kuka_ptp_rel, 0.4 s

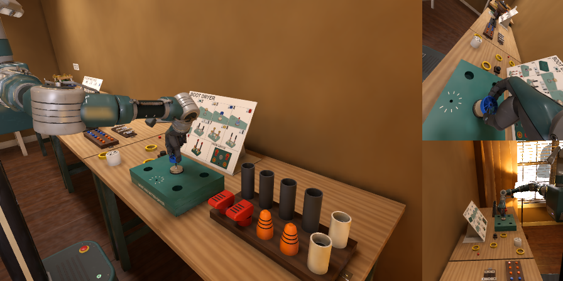R joints 70 88 -81 91 126 -70 -82, 421 -405 121, 0 0 -100, 26 97 0, 36, tips 15 20 124, 24 71 125, 6 71 125, -10 43 56, -22 42 51. Torso joints 610. Base. Camera -3 -1101 498, 60 70 -37, 74 -67 -5

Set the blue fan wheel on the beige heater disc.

PTP_REL {A1 -0.47, A2 -0.69, A3 -0.18, A4 -0.93, A5 0.82, A6 -0.24, A7 -1.00}
GRIP(20.5)
